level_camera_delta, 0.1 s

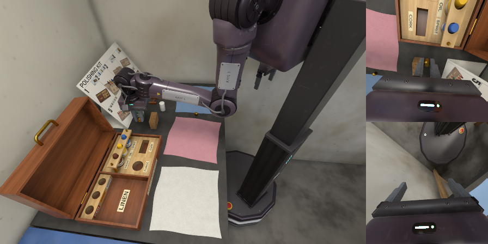R 399 575 786, 0 100 0, -80 0 -60, 110. L -226 569 548, 0 100 0, -100 0 8, 15. Base. Camera 1508, -4 74 67, 100 5 0

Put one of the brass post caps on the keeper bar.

R500500500500500500500 L467496475500500500485 B500500500
